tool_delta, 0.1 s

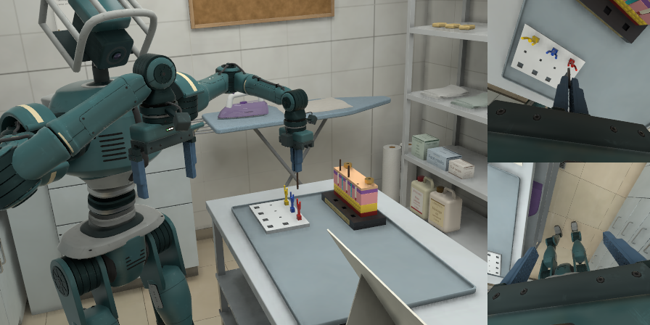R -167 344 898, 0 100 0, -65 0 -76, 110. L 129 538 1455, 0 100 0, 55 0 -84, 5. Base. Camera 1573, -2 33 94, 100 6 0

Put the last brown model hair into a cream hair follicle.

R500500499 L518516493500500537496 B500500500
